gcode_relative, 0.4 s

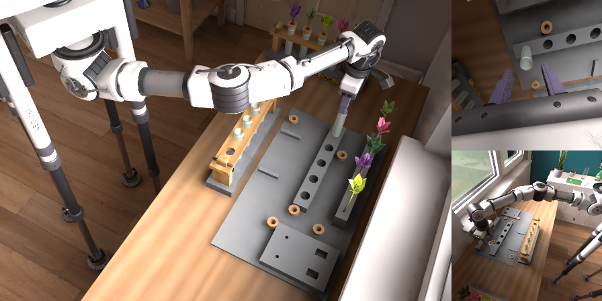R 602 565 950, 0 0 -100, 42 -91 0, 48. Base. Camera 1083 -234 1880, -47 37 -80, 60 80 1

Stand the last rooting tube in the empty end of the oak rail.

G91 G1 X-0.2 Y-0.5 Z-3.2 A0.1 B0.0 C-0.2 S48.3
